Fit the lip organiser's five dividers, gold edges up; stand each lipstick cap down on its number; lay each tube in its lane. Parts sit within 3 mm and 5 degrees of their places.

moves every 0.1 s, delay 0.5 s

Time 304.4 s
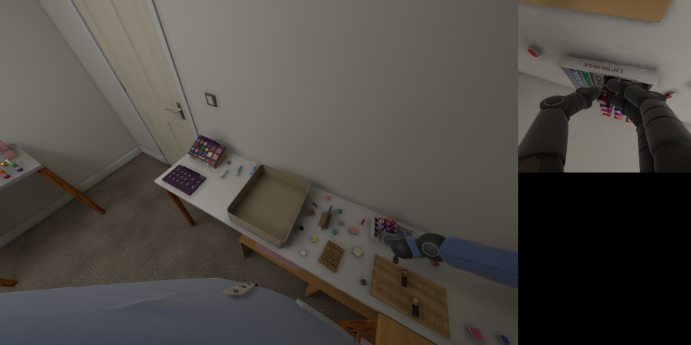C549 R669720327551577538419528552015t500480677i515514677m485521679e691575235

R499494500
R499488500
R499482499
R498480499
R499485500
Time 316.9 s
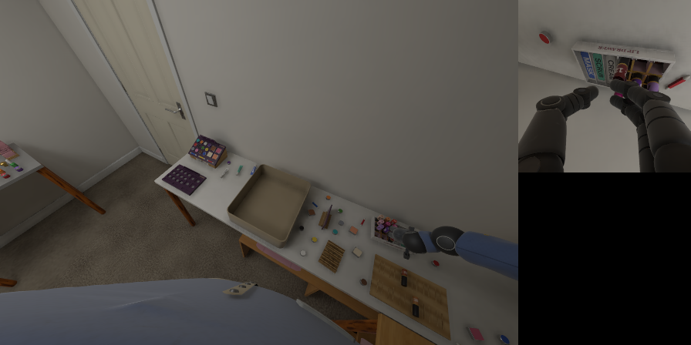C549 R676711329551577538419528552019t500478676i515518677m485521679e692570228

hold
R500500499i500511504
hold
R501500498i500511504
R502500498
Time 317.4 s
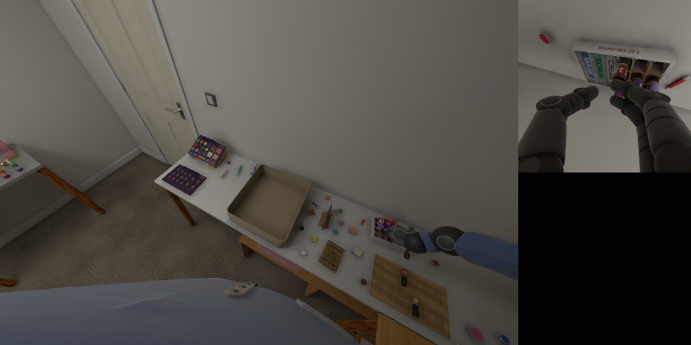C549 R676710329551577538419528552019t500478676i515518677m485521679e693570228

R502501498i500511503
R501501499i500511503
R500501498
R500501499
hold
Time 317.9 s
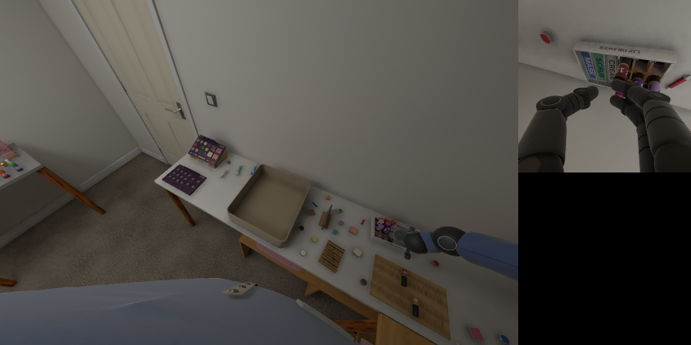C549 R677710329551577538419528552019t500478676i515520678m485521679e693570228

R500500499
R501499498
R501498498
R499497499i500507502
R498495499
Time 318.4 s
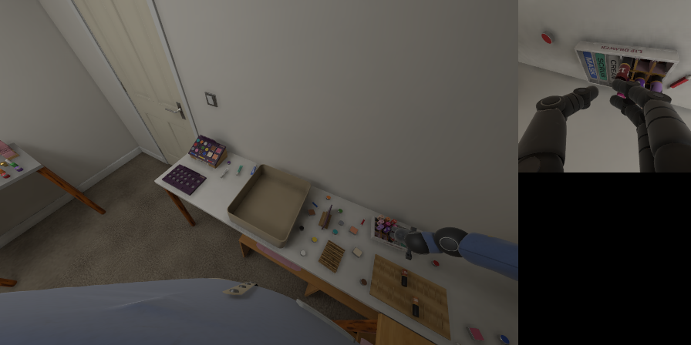C549 R678710329551577538419528553020t500478676i515521678m485521679e693569227

R498493500i500503501
R497492500i500501500
R495493499i500494498
R488495497i500493497e499499505
R480498497i500493498
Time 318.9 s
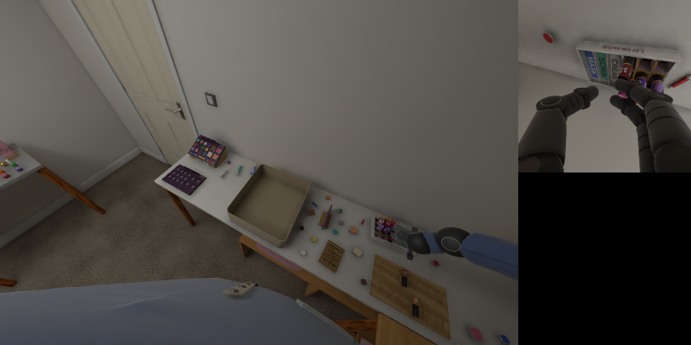C549 R678709328551577538419528552023t500478676i515526680m485521679e693569226

R479503498
R483509498
R490512499
R496512499
R499507499
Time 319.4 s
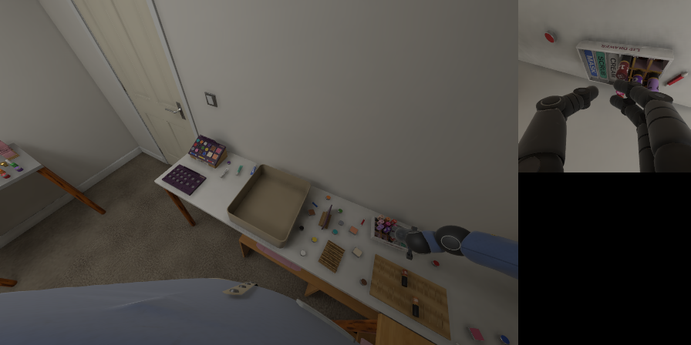C549 R675707328551577538419528552021t500478676i515523678m485521679e693568226

hold
R498499500
hold
hold
hold
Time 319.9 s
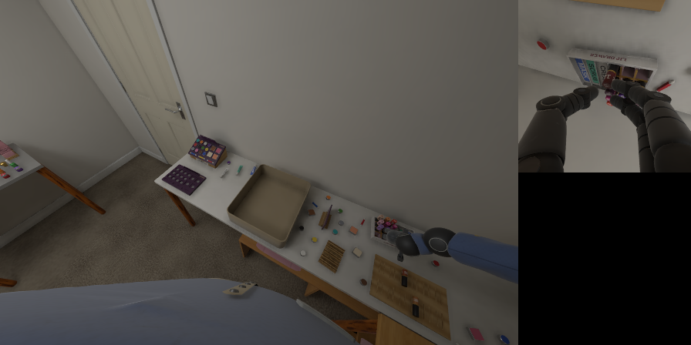C549 R669712327552577538420528552020t500478676i515521678m485521679e692572231

hold
hold
hold
hold
hold
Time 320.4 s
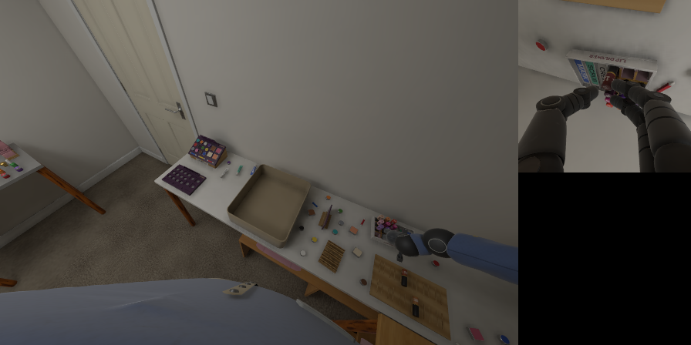C549 R669713327551577538420528552020t500478676i515520678m485521679e692572231

hold
hold
hold
hold
hold
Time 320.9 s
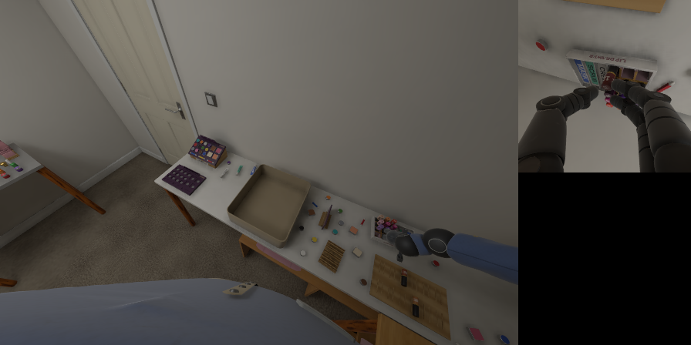C549 R669713327551577538419528552020t500478676i515520678m485521679e692572231

hold
hold
hold
hold
R504487500
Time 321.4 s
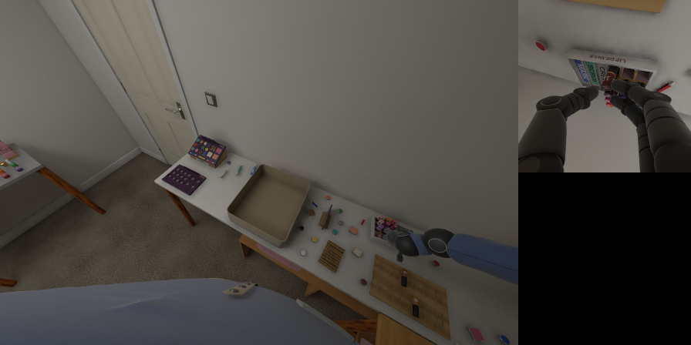C549 R669713327551577538419528552020t500478676i515520678m485521679e692572231

R509477501e503487488
R514478502
R515488503
R511497502
R505502501
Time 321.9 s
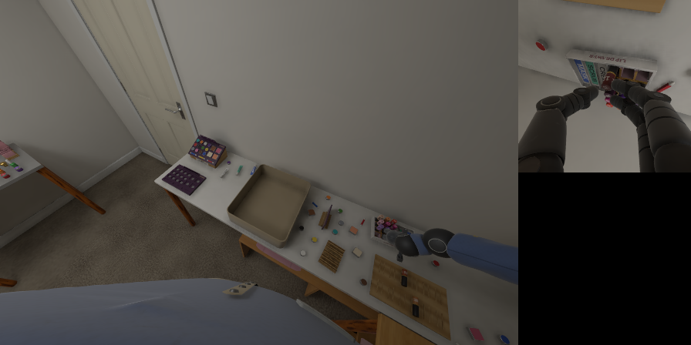C549 R669713327551577538419528552020t500478676i515520678m485521679e692572231

R501505500
R498505500
R498503499
hold
hold
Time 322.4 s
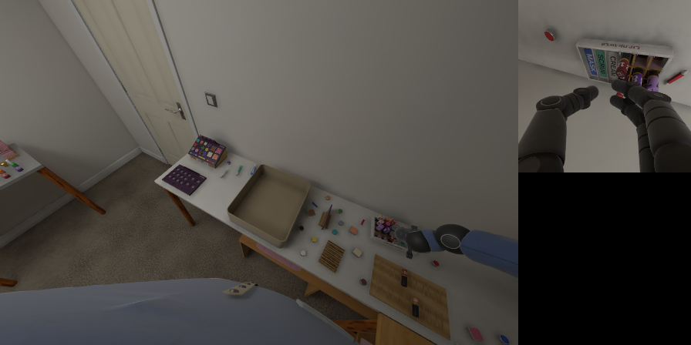C549 R676707329551577538419528552020t500478676i515520678m485521679e693568226

hold
hold
R499501500
R498504500
R498504500
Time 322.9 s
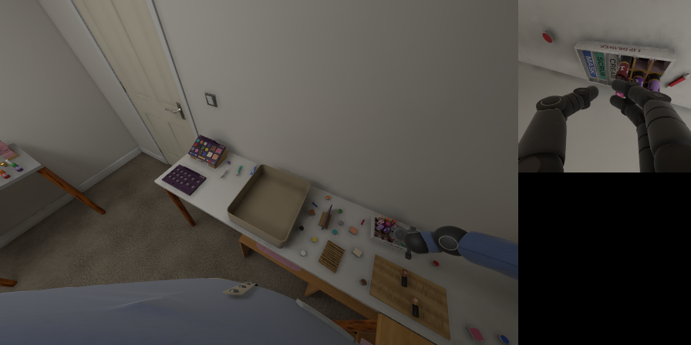C549 R676709329551577538420528552020t500478676i515520678m485521679e693569227

R497501501
hold
Ri500503501
hold
Ri500504501
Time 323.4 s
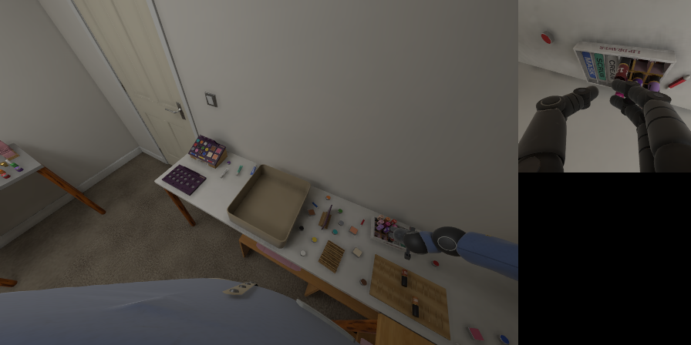C549 R676710329551577538419528552019t500478676i515520678m485521679e692570227

hold
Ri500505501
R500500499i500505502
hold
R500499499
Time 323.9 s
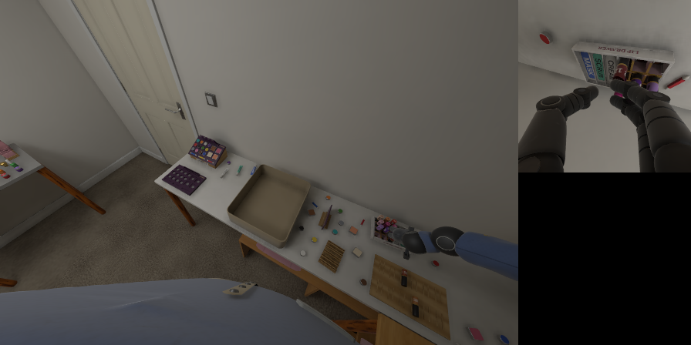C549 R676711329551577538419528552019t500478676i515518677m485521679e692570228

R501499498i500506502
R502500498i500506502
R502500498i500506502
R502500498i500507503
hold
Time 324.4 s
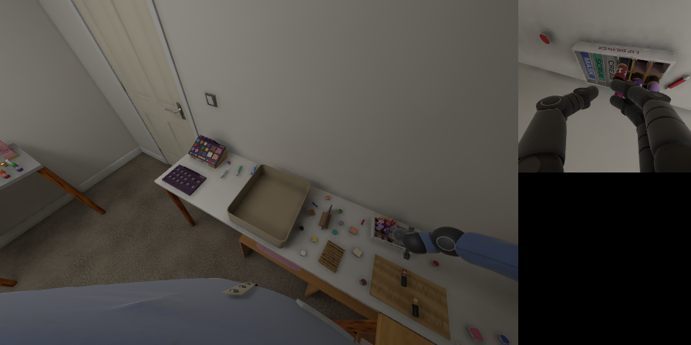C549 R676711329551577538419528552019t500478676i515518677m485521679e692570228

R500499499
Ri500507503
R500499499
R500497498
R500496498
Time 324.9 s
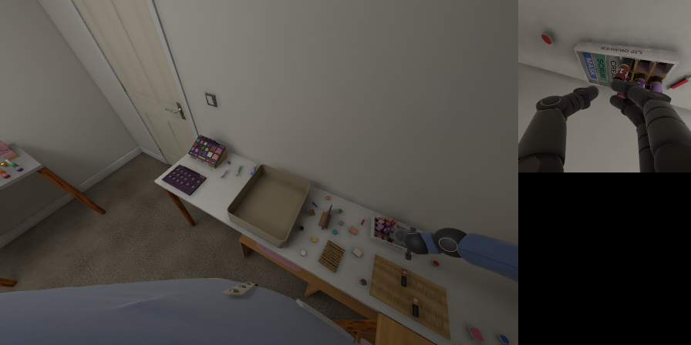C549 R678711328551577538420528553019t500478676i515519677m485521679e693570227

R499495499
R498494500
R497492500i500502500
R497492500i500496498
R496494499i500495498
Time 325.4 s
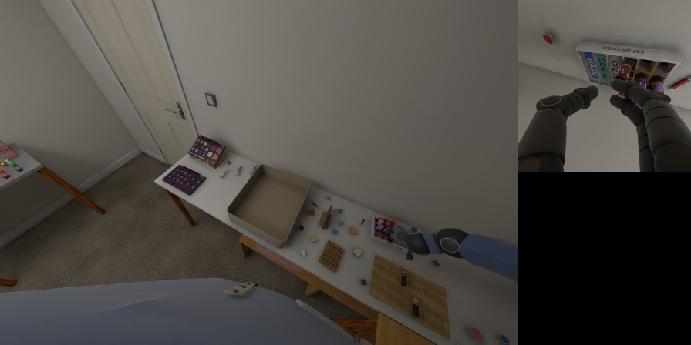C549 R678710328551577538419528552021t500478676i515522679m485521679e693569226

R488496498e500499505
R479498498e499502511
R478503498
R483509498
R491512499
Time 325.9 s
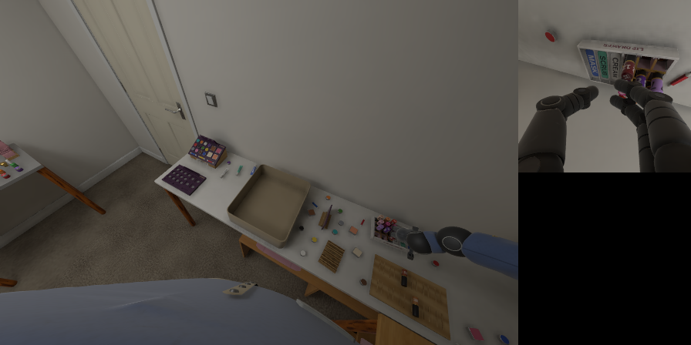C549 R677707328551577538419528552022t500478676i515524679m485521679e693569225

R496512499
R499507499
R498502499
R498499500
hold
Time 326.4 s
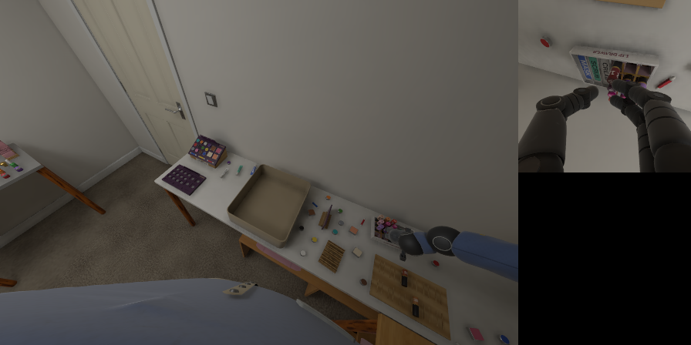C549 R670710327551577538419528552020t500478676i515521679m485521679e692570229

hold
hold
hold
hold
hold
